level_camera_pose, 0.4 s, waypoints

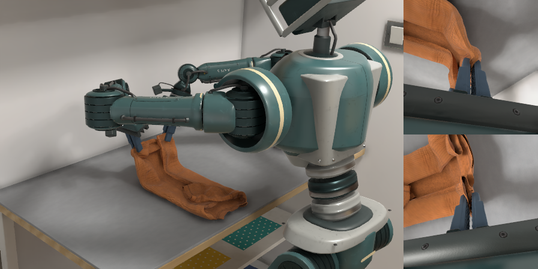R -87 657 1618, -29 92 -27, -65 2 76, 6. L -170 656 1530, 24 92 31, -81 1 58, 4. Base. Camera 1545, 1 37 93, 100 -4 0
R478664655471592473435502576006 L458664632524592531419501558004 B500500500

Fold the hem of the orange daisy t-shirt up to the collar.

R486658647475593473426500568008 L465658625525593527426500567001
